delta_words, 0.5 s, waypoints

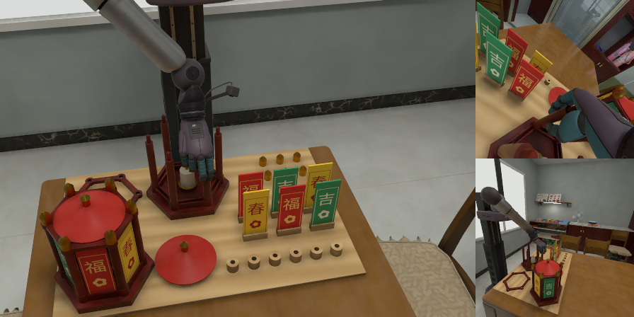R -81 828 905, -1 100 0, 18 0 -98, 12, tips 15 34 125, 24 63 125, 7 59 125, -10 42 60, -22 41 54. Base. Camera 1756, 0 65 76, 100 0 0

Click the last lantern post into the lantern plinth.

R up 45 ccw 1 open 2t500498500i499503500m500502500r500500499l501500500 B500501500
